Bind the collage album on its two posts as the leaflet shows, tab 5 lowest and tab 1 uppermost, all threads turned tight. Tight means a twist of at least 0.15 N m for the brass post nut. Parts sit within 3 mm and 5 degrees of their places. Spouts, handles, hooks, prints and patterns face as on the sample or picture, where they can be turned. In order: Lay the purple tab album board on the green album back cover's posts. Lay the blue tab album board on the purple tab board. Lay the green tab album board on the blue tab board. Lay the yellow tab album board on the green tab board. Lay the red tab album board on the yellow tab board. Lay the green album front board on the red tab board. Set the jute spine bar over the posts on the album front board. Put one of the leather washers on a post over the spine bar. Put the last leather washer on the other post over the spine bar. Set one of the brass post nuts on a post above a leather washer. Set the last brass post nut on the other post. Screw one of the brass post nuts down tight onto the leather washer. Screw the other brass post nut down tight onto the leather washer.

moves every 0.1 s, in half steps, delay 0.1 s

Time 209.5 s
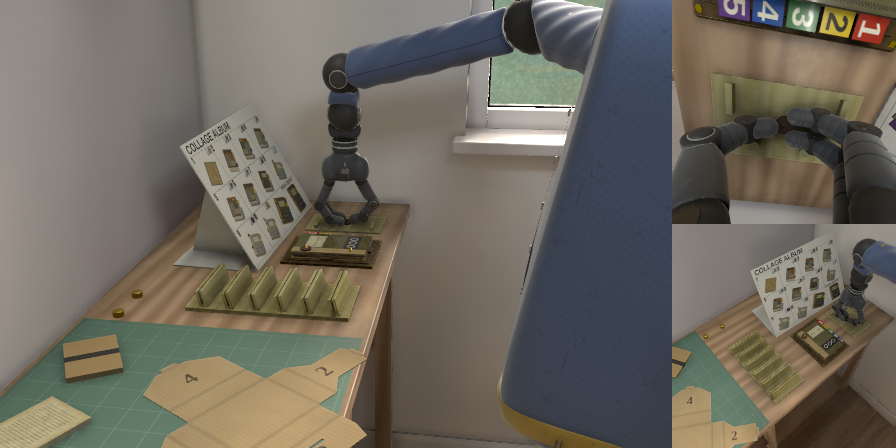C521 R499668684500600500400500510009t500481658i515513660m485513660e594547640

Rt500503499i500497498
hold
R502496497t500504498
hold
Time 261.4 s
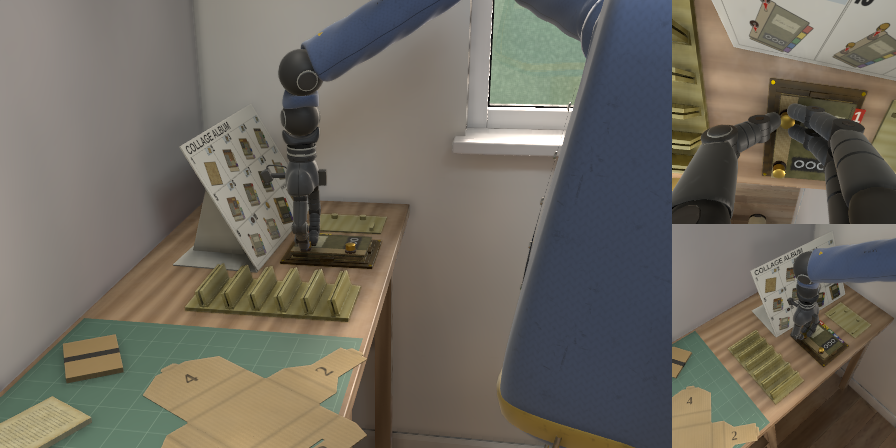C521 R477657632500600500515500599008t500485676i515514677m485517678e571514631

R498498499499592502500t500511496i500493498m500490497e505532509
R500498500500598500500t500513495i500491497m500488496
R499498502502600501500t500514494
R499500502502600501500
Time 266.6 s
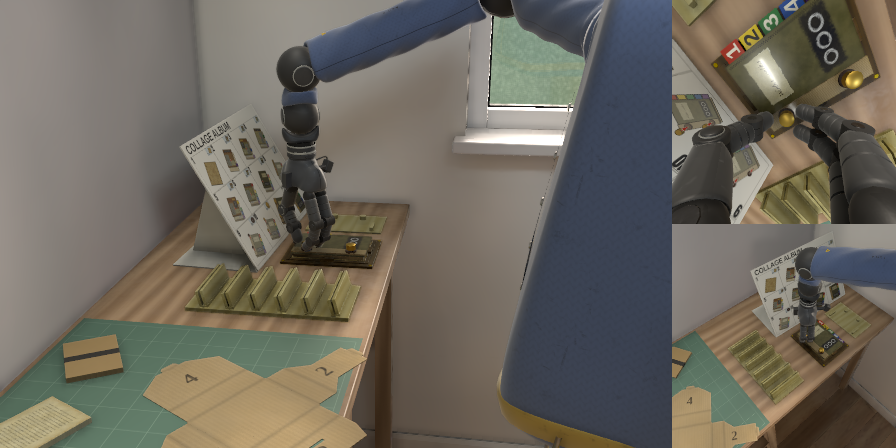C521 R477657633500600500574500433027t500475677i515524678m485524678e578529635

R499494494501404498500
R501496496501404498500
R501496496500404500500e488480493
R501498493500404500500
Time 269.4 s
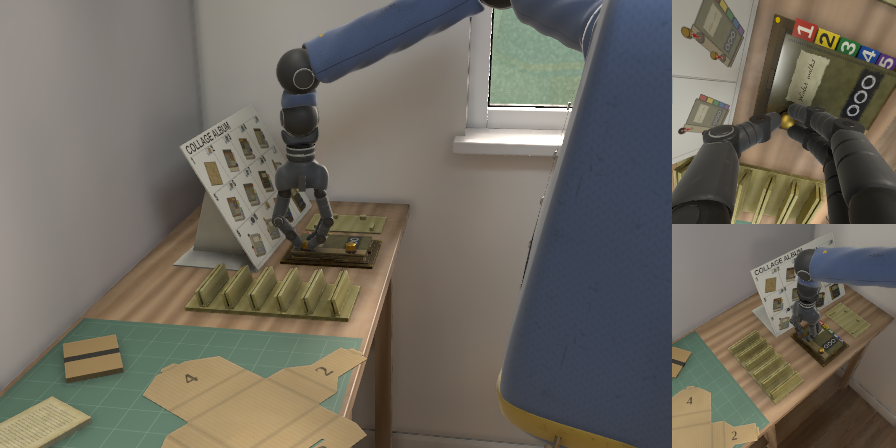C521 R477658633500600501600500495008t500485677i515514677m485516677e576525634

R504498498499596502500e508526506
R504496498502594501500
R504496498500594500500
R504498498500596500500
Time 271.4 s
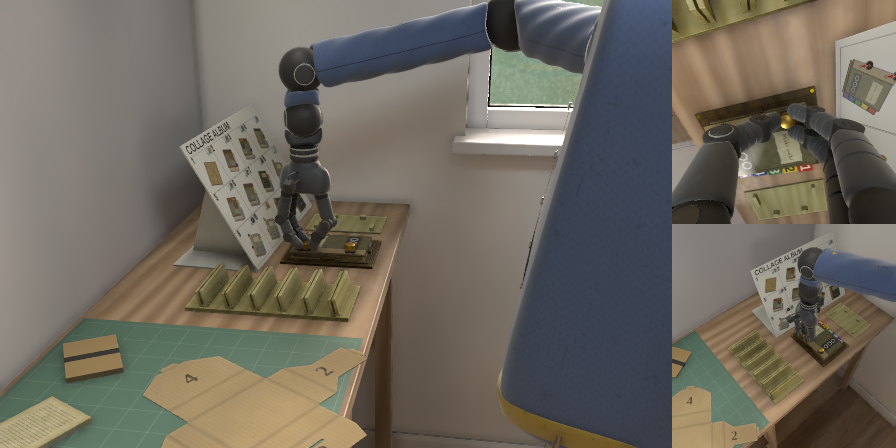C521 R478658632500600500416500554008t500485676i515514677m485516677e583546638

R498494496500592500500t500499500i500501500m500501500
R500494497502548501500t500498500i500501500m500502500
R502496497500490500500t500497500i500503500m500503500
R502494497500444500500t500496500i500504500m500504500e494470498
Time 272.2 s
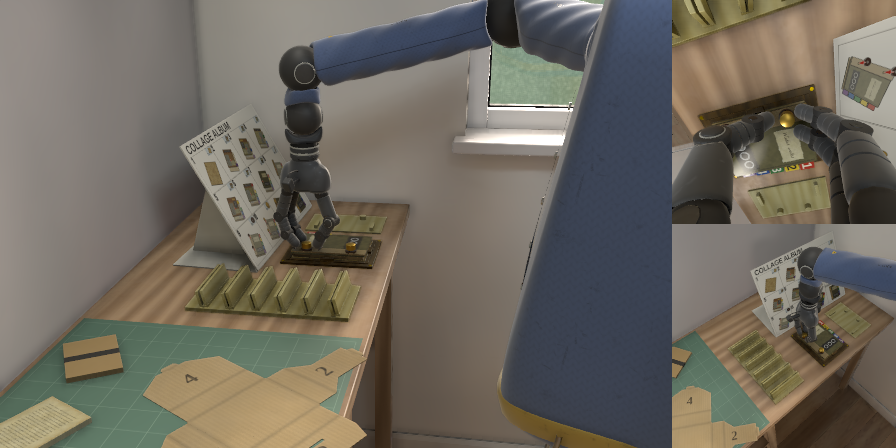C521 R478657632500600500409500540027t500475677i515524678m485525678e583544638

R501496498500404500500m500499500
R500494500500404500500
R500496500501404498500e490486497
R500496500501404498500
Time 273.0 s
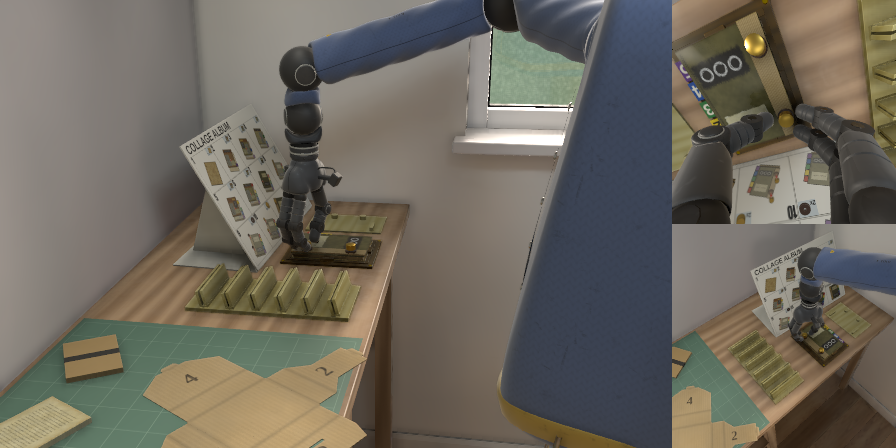C521 R478657633500600500450500413027t500475677i515524678m485524678e581536637

R497496498501404498500
R495496496500404500500e488484496
R497496498500404500500
R500496497501404498500e487480494
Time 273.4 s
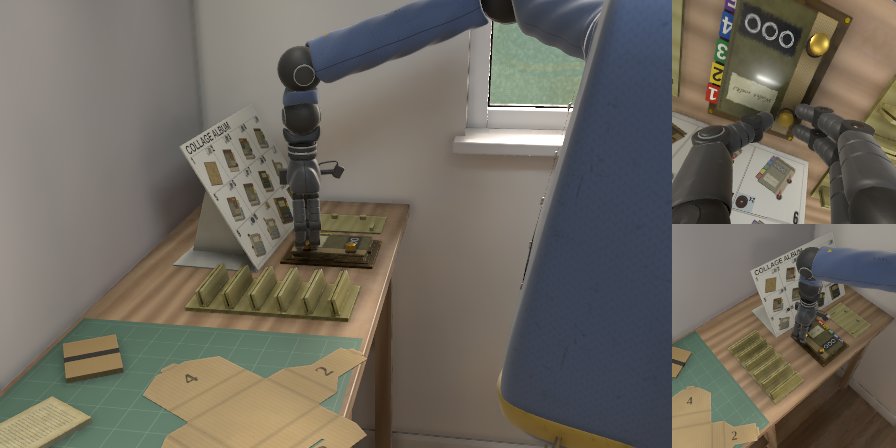C521 R477657633500600500522500402027t500475677i515524678m485524678e579532636

R498496496501406498500
R498496496500406500500
R498498496500404500500e489482494
R499496494500404500500
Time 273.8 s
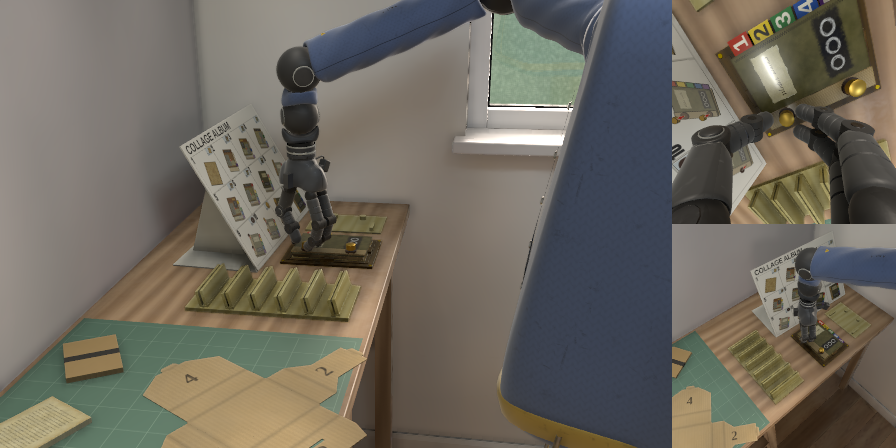C521 R477657633500600500581500442027t500475677i515524678m485524678e577527635

R501494493500404500500
R501496496501404498500e488478493
R499496494501404498500
R501496493500404500500e485476490
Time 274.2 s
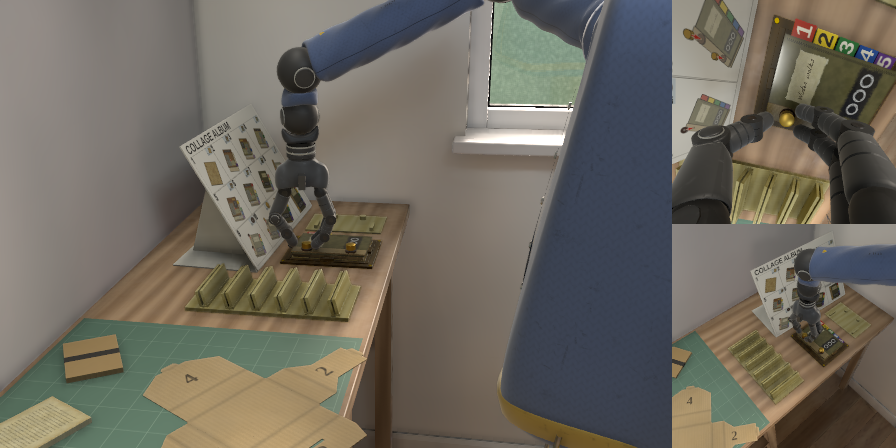C521 R477657632500600500599500512027t500475677i515524678m485524678e575522633

R502498494500406500500
R502498497500404500500t500505500i500496500m500495500
R502498497500402500500
R504498495501400498500t500505500i500496500e482474488
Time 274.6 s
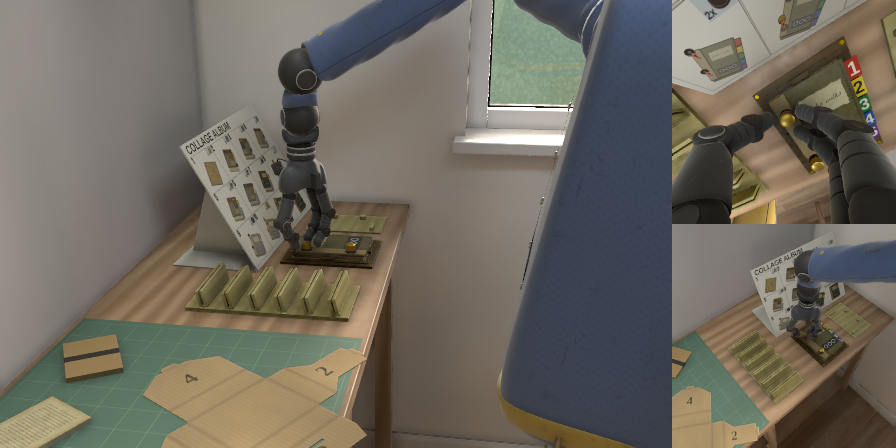C521 R477657632500600500565500576024t500477677i515523678m485522678e572516631

R504496495501400498500t500505500i500496500m500495500
R502496497500412500500t500505500i500496500m500495500
R502498497500450500500t500505500i500496500m500495500
Rt500502500i500496500m500501500
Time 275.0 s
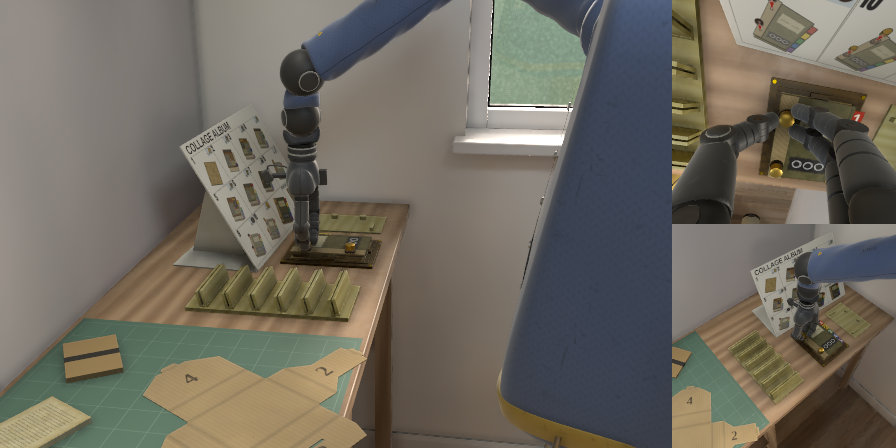C521 R478657632500600500503500600013t500482677i515518678m485517678e570510629

Ri500499500m500499500
Rt500507497i500495498m500495498
Rt500511495i500492497m500490497
Rm500491497
Rt500510496
Rt500510496i500492497
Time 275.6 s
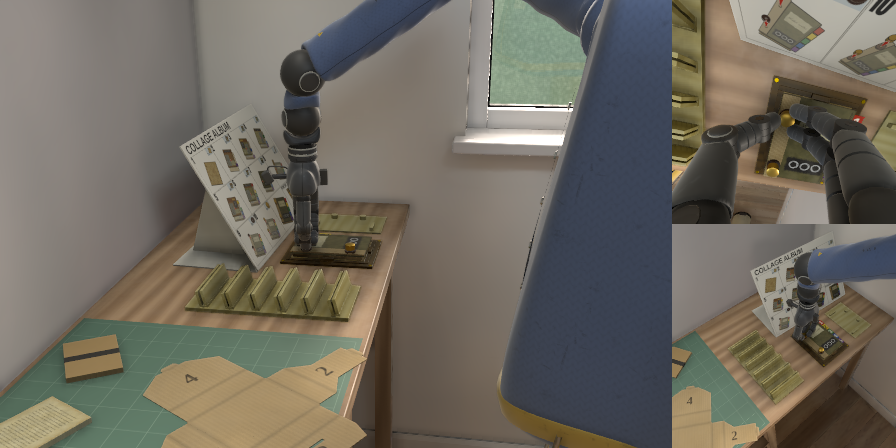C521 R478657632500600500501500600008t500485676i515516678m485515678e569509629

Rm500492497
Rt500511496
hold
Rt500512495i500491496m500491496
R501498498500512500500t500519491i500485494m500485494
R500498497500532500500t500525487i500480491m500480491e507528511
R498498499500558500500t500526486i500480491
R498500499500582500500t500527485i500477489m500481491
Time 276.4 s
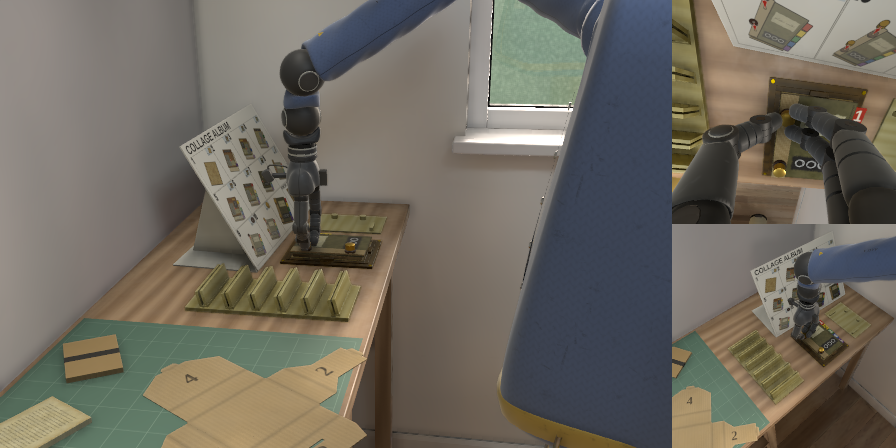C521 R478657631500600500518500598003t500488675i515515677m485510675e570511630

R498508499500596500500t500519490i500481492m500485493
R498508499502602501500t500518490e507536511
R498508499500602503500t500519489i500480491m500484492e505534509
R500508500499600502500e507538511
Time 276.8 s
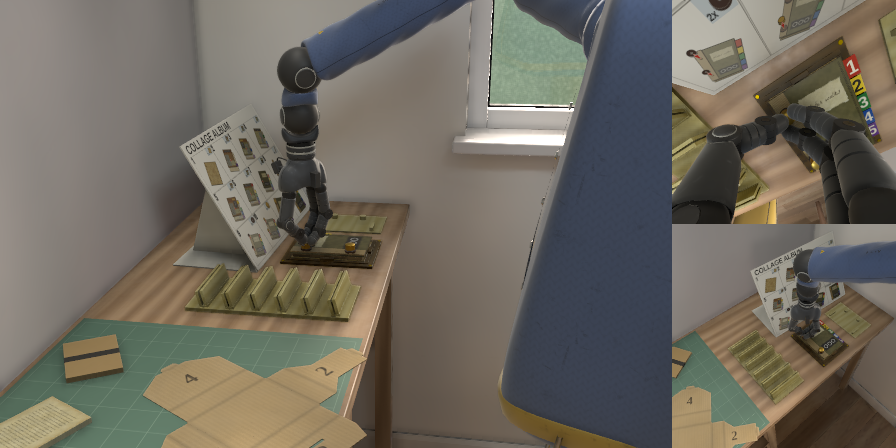C521 R477656632500600501579499561000t500494672i515513676m485508675e573517632

R502508501499600502500e507540511
R502508501500598500500e504536508
R502508501500596500500e502534507
R503508500500596500500e507534508
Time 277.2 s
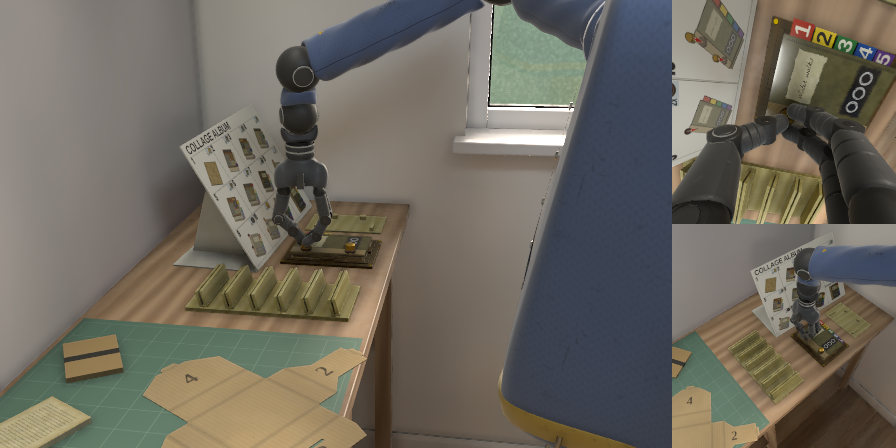C521 R476656633500600500600500491000t500494672i515513676m485508675e575523634

R503508500500598500500e507534508
R504508501500598503500e509532507
R506508499500596503500
R506508499500596500500
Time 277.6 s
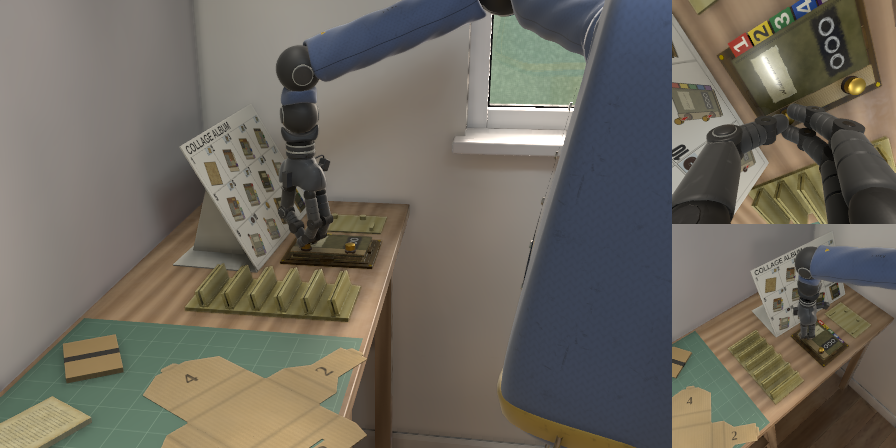C521 R477656633500600500568501427000t500494672i515513676m485507675e577528635

R506508499500596500500
R504508498500596500500e506528505
R505508497500596500500e505522504
R505508497502596501500e505524504
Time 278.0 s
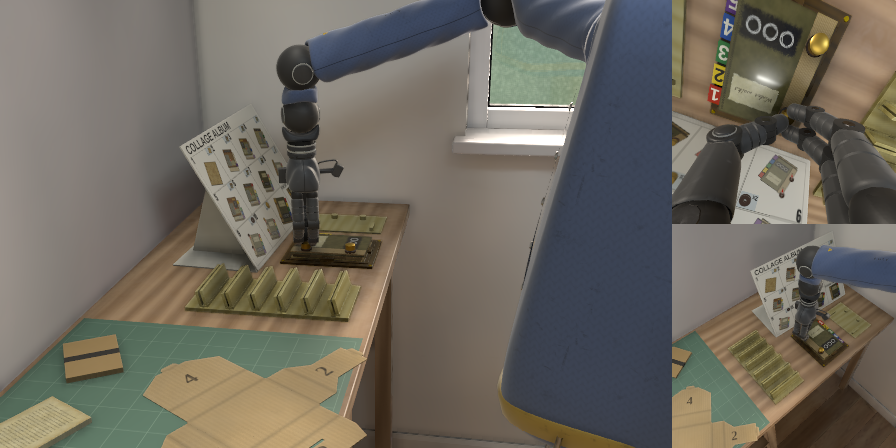C521 R477656634500600500502500400000t500494672i515513676m485507675e579534636

R505508497502596501500e509526505
R507508495500596500500e505528504
R505508494500596500500e505530504
R505508494500596500500e505530504
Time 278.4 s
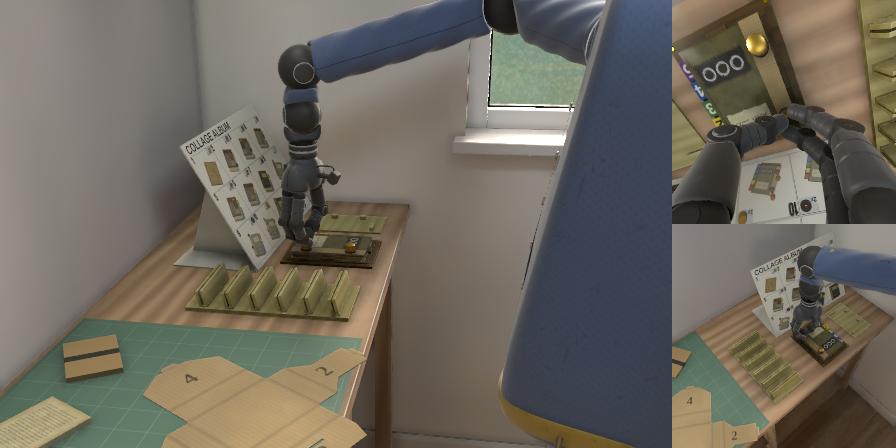C521 R478656634500600500435500424000t500494672i515513676m485507675e581537637

R505508494500596500500e503524502
R504508495502598501500e502520501
R504508495502596501500
R502508494500596500500
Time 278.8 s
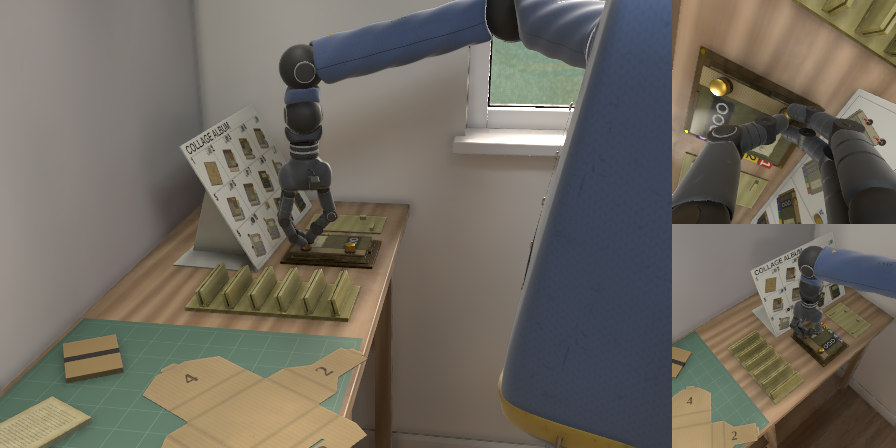C521 R478656633500600501401500488000t500494672i515513676m485507675e582541638

R502508494500596500500
R502508494500596500500e502520501
R501508496500596500500t500516491i500482492m500486493e496516499
R499506494500598500500t500504498i500492497m500497498e497520500
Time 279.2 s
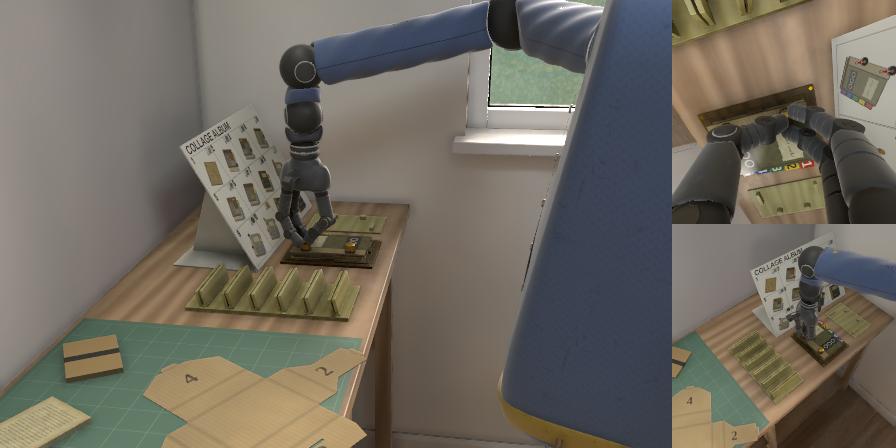C521 R478656632500600500418500557000t500494672i515513676m485507675e583545638

R499506494500580500500t500487504i500505501m500511502e497512500
R501506496500526500500t500480505i500511502m500517503
R502504497501472498500t500478506i500513502m500519504e497494500
R504502498501432498500t500481504i500513502m500516503
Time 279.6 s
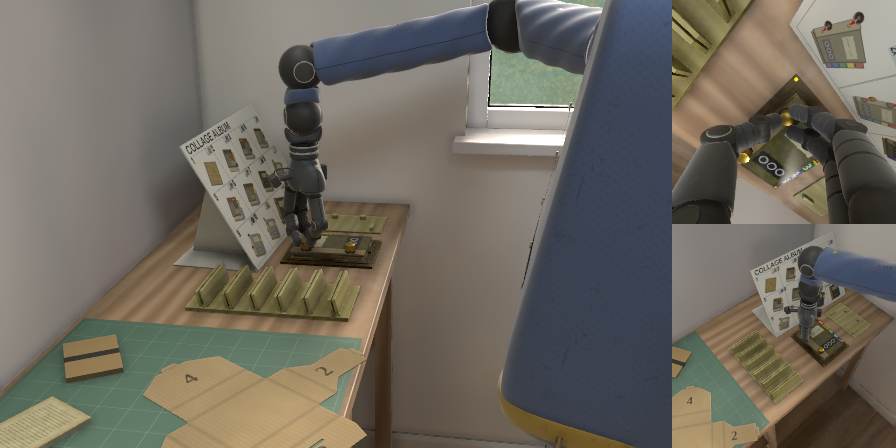C521 R478657632500600500444500583014t500482675i515518677m485517677e583546638

R501494498500412500500t500494501i500506501m500505501e494484498
R501494498500406500500t500501500i500501500m500499500
R501492498500404500500t500504499i500498500
R503496500501404498500e494484498
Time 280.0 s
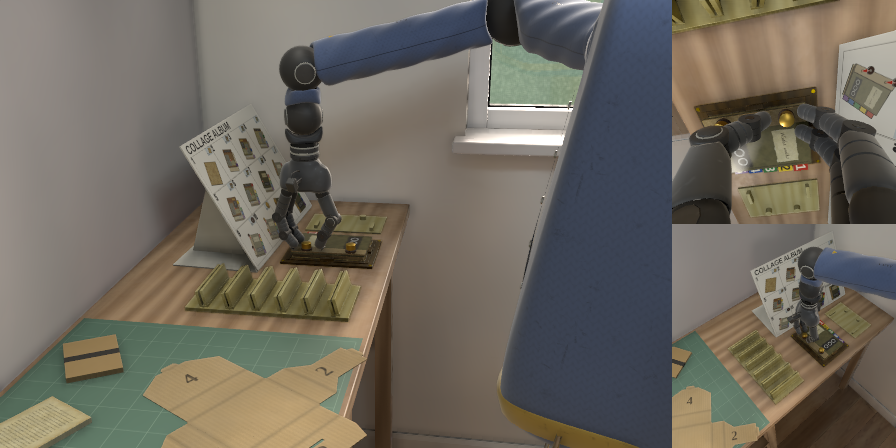C521 R479657632500600500405500531031t500472677i515526678m485526678e583543638

R499496502500404500500i500498500
R499496502500404500500
R500498500501404498500e490486497
R500496500501404498500
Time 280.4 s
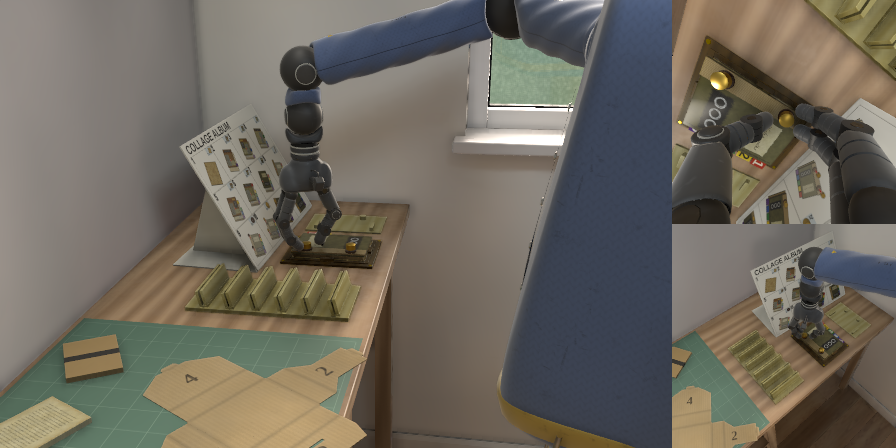C521 R479657633500600500409500459028t500474677i515524678m485524678e582540638

R498496499500404500500e488482496
R498498499500404500500
R498496499500404500500
R498496499501406498500e488484496
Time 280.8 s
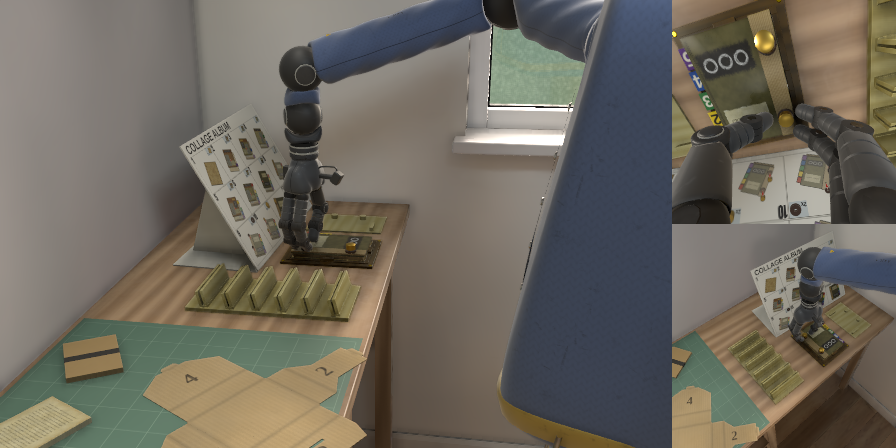C521 R478657633500600500460500408028t500474676i515524678m485524678e581535637

R496496499501406498500
R497496498500404500500
R498498496500404500500e491482495
R498496496500404500500
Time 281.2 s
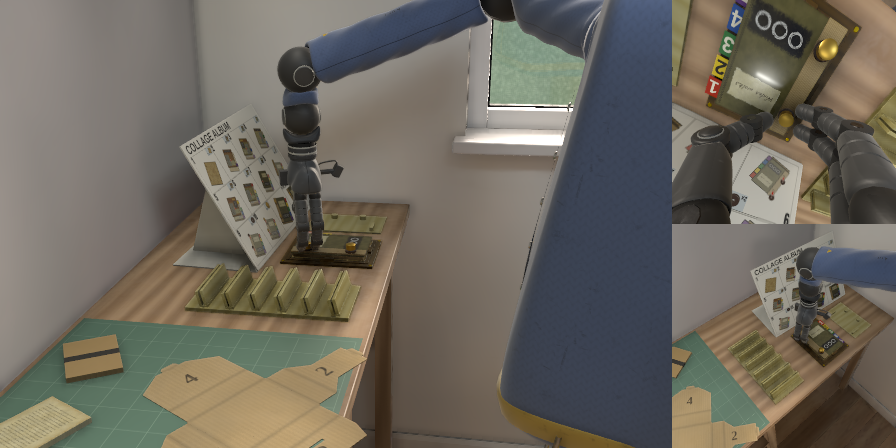C521 R477657634500600500532500405028t500474676i515524678m485524678e579531636

R498496496501404498500
R498496496501404498500e485482493
R498496493500404500500
R499496494500406500500e488478493
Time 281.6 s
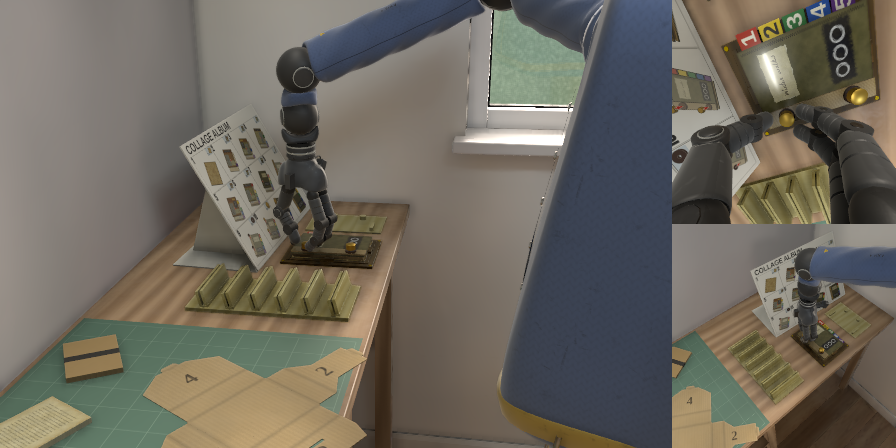C521 R477657633500600500587500451028t500474676i515524678m485524678e576526635

R501496496500406500500
R499496494500404500500
R501496493500404500500e486478492
R502496494500402500500
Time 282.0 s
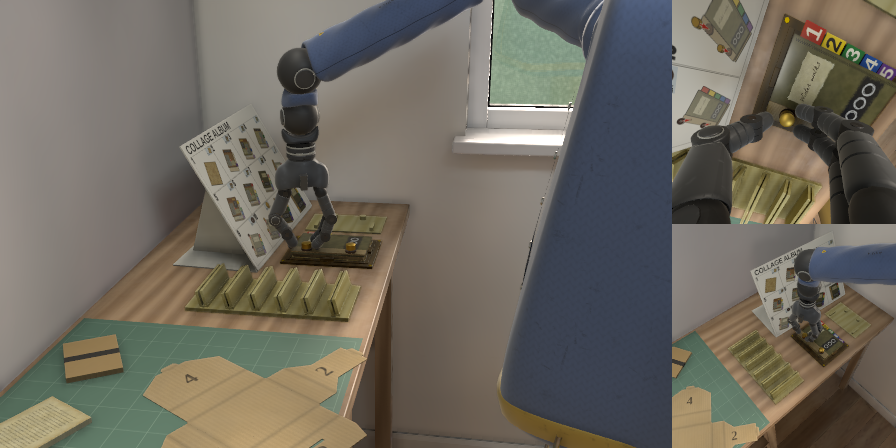C521 R477657632500600500597500522028t500474676i515524678m485524678e574520633

R501498496501400498500t500503500i500496500m500496500
R502498497501400498500t500505500i500495500m500494500
R502498497500400500500i500495500e484474488
R504498495500400500500t500505500i500495500m500494500
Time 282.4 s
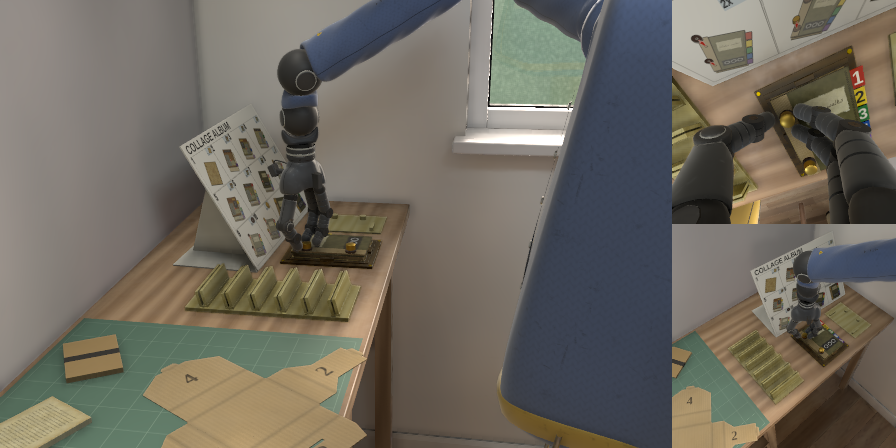C521 R477657632500600500555500584021t500477676i515521678m485520678e571514631

R504498495500402500500t500505500i500495500m500494500
R502496497500430500500t500505500i500494500m500499500
R501496498500472500500t500505500i500494500
Rt500502499i500498499m500497499
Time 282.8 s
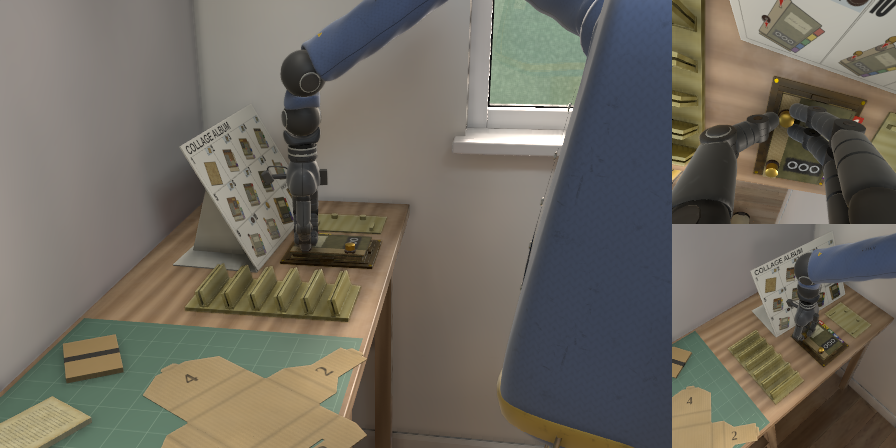C521 R478658632500600500498500600012t500482677i515516679m485516679e569508628

R500498497500500500500t500512495i500491496m500487496
Rt500519491i500485493m500481493
Rt500521490i500484493m500482493
R500496497502508501500t500521490i500484493m500482493
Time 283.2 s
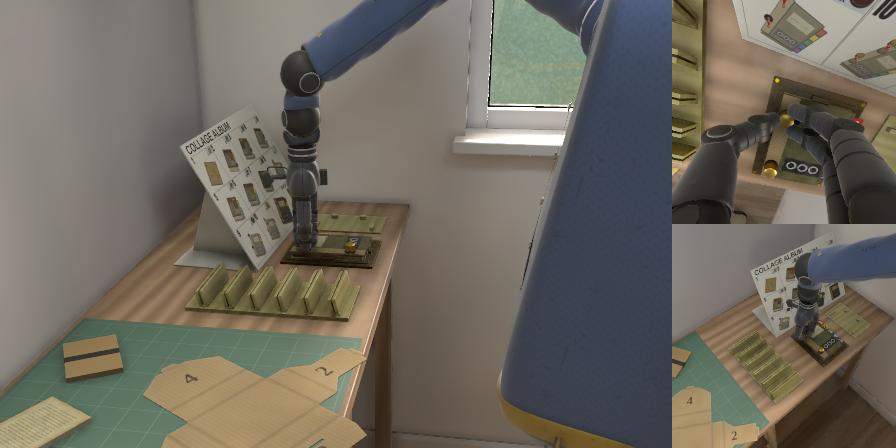C521 R478658632500600500498500600007t500484676i515514678m485514678e569508628

R500496497502524501500t500521490i500484493e515540517
R500498497500548500500t500521490i500483493m500482492e526570528
R500500500500574500500t500523488i500482492m500478490
R500506500500590500500t500521489i500483492
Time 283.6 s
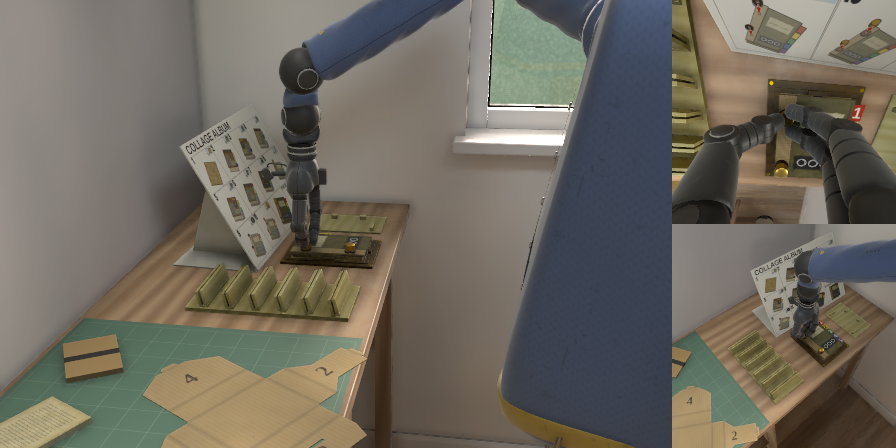C521 R477656632500600500524500597000t500493672i515509676m485511677e572515631

R500508497500596500500i500483492
R501508498500598500500i500483491m500480490
R501508498499598502500t500518490i500482491m500479490
R501508498499596502500
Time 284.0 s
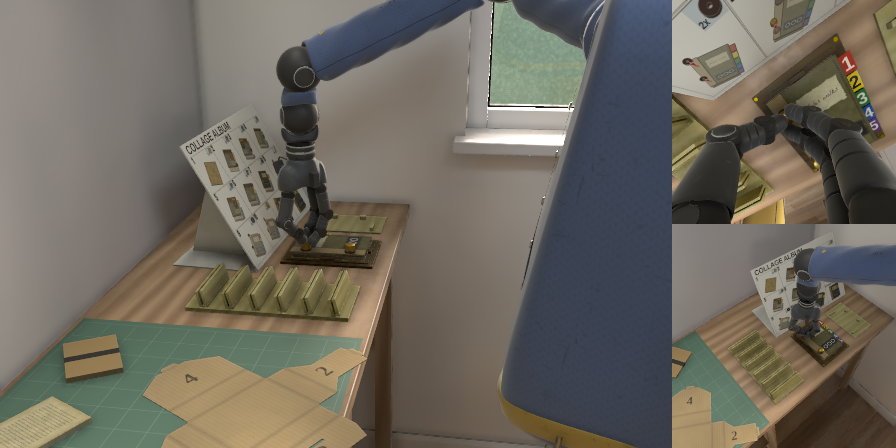C521 R477656632500600501582500557000t500493672i515509676m485511677e575522634

R503508500500596500500e505530507
R503508500500596500500e499528504
R503508500500594500500e505532507
R503508500500592500500e505534507
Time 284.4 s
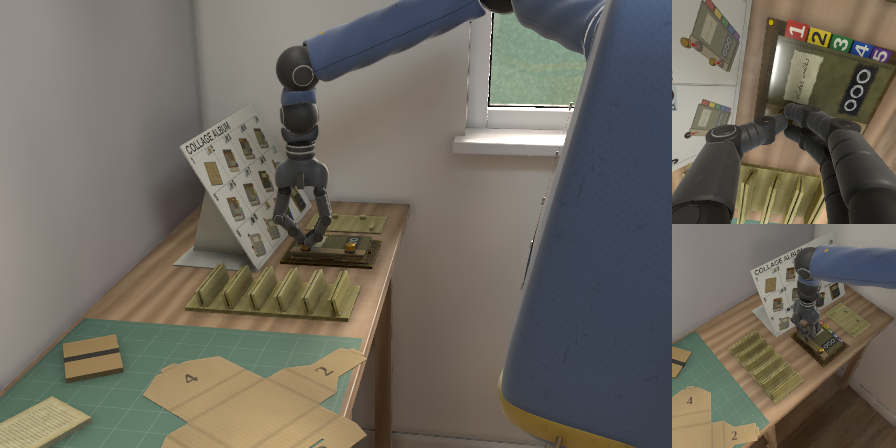C521 R477656633500600500599500488000t500493672i515509676m485511677e577527635

R503508500502592501500e505518504
R503508500502594501500e499514502
R503508500500594500500e505520504
R504508501499596502500e506528505
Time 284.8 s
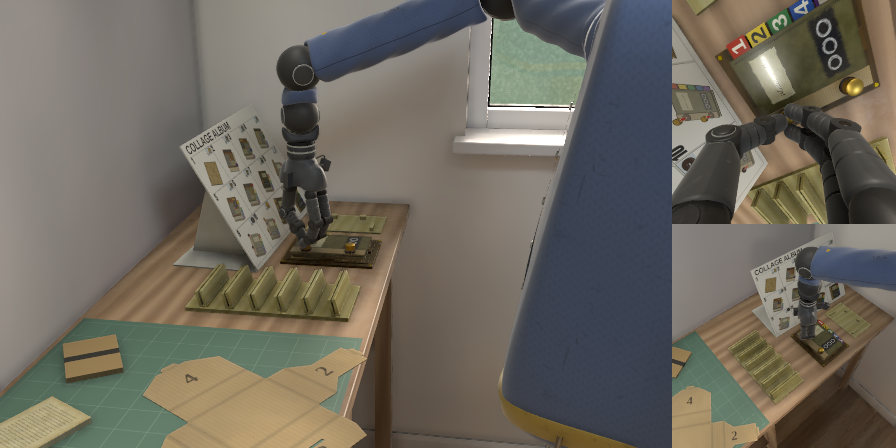C521 R477656633500600500568500427000t500493672i515509676m485511677e578530636

R506508499500598500500e506528505
R506508499500598500500
R504508498502596501500
R505508497502596501500
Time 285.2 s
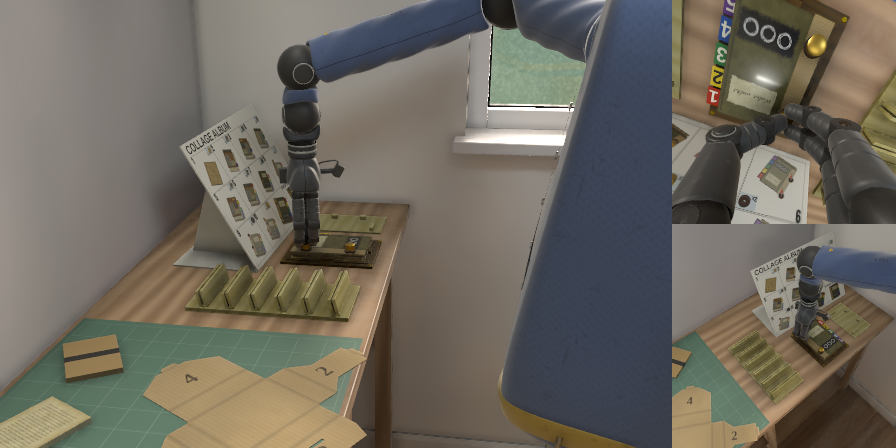C521 R477656633500600500501500400000t500493672i515509676m485511677e580535637

R505508497500596500500e503524502
R505508497500596500500e503520502
R505508497500598500500e503524502
R505508497500598500500e503526502
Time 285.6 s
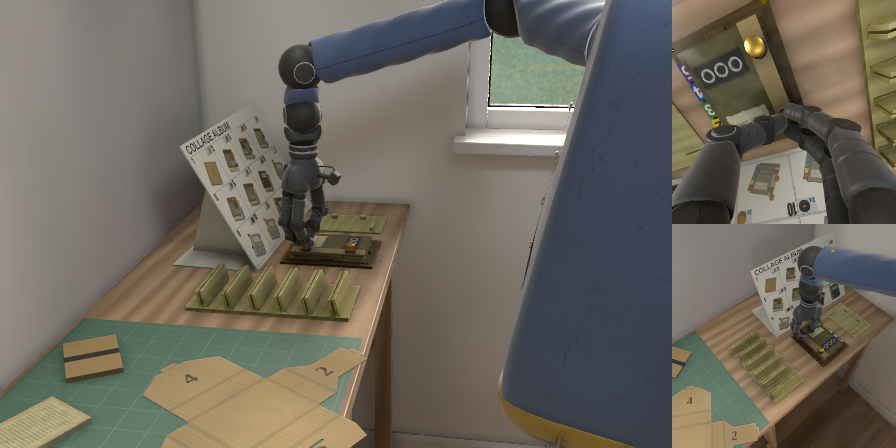C521 R478656633500600500435500424000t500493672i515509676m485511677e581539638

R505508497500596500500e503528502
R504508495500596500500e503528502
R504508495500598500500e502520501
R502508494500598500500
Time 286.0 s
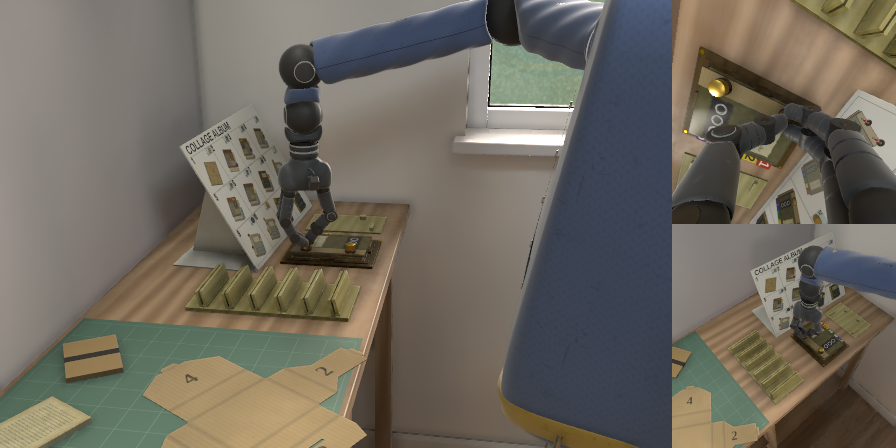C521 R478656633500600500401500487000t500493672i515509676m485511677e583543638

R502508494500596500500
R502508494500596500500
R502508494500598500500t500515492i500485493m500483491
R502508494500598500500t500501499i500498498m500495497e497516500
